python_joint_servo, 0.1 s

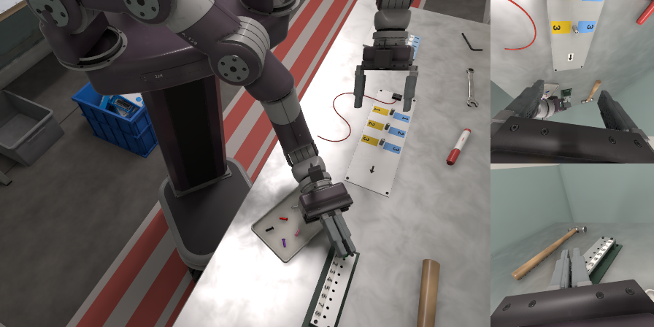R joints -51 80 35 43 63 -72 165, 544 108 76, 98 -14 -12, -15 -99 -9, 7. L joints 59 7 64 99 -97 -39 -20, 318 348 152, 56 -29 -78, 77 54 35, 94. Torso joints 791. Camera 674 -161 691, -52 25 -82, 44 90 -1
right.servo_j([-0.889, 1.401, 0.607, 0.752, 1.100, -1.261, 2.888])
right.gripper.move(0.007)
left.servo_j([1.032, 0.128, 1.122, 1.736, -1.700, -0.686, -0.348])
left.gripper.move(0.094)
torso.move(0.791)

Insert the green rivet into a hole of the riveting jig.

right.servo_j([-0.890, 1.413, 0.602, 0.742, 1.099, -1.261, 2.893])
right.gripper.move(0.000)
left.servo_j([1.032, 0.128, 1.121, 1.736, -1.700, -0.685, -0.347])
